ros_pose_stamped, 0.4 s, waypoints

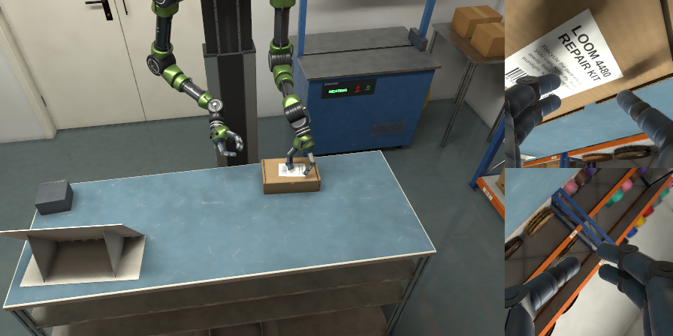R 431 -37 981, 88 48 -8, -33 70 64, 16, tips 0 -17 146, 12 16 147, -12 16 147. L 495 215 894, 34 -24 -91, 69 72 7, 53, tips 0 35 145, 12 -35 147, -12 -34 147. Base. Camera 1662 -117 2055, -72 8 -69, 14 99 -3
right_pose: {position: {x: 0.4313, y: -0.0372, z: 0.9811}, orientation: {x: 0.072, y: 0.730, z: 0.383, w: 0.562}}
right_gripper: {position: 0.0162}
right_thumb: {thumb_x: 0.0000, thumb_y: -0.0172, thumb_z: 0.1457}
right_index: {index_x: 0.0115, index_y: 0.0160, index_z: 0.1466}
right_middle: {middle_x: -0.0115, middle_y: 0.0162, middle_z: 0.1467}
left_pose: {position: {x: 0.4947, y: 0.2149, z: 0.8943}, orientation: {x: 0.373, y: 0.903, z: -0.048, w: 0.210}}
left_gripper: {position: 0.0528}
left_thumb: {thumb_x: 0.0000, thumb_y: 0.0355, thumb_z: 0.1452}
left_index: {index_x: 0.0115, index_y: -0.0345, index_z: 0.1466}
left_middle: {middle_x: -0.0115, middle_y: -0.0343, middle_z: 0.1470}
base: {forward: 0.0000, left: 0.0000, turn_left: 0.000}

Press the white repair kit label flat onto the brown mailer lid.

right_pose: {position: {x: 0.4303, y: -0.0480, z: 0.9851}, orientation: {x: 0.084, y: 0.733, z: 0.367, w: 0.567}}
right_gripper: {position: 0.0159}
right_index: {index_x: 0.0115, index_y: 0.0163, index_z: 0.1466}
right_middle: {middle_x: -0.0115, middle_y: 0.0169, middle_z: 0.1468}
left_pose: {position: {x: 0.4942, y: 0.2154, z: 0.8856}, orientation: {x: 0.372, y: 0.903, z: -0.048, w: 0.211}}
left_gripper: {position: 0.0527}
left_index: {index_x: 0.0115, index_y: -0.0344, index_z: 0.1465}
left_middle: {middle_x: -0.0115, middle_y: -0.0346, middle_z: 0.1470}
